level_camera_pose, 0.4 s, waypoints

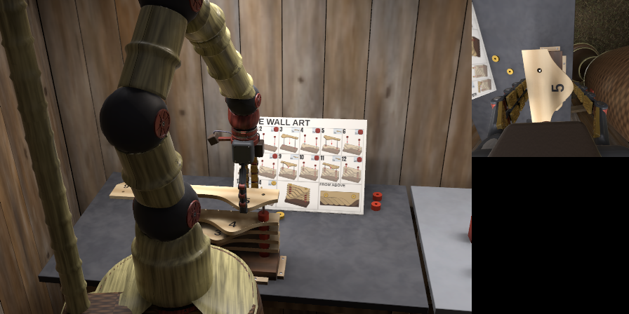R -5 786 1258, 0 100 0, -17 0 -99, 99. Camera 1015, -2 47 88, 100 4 0
R499696565500600500483500401099

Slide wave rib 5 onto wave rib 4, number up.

R499700565500600500483500401086
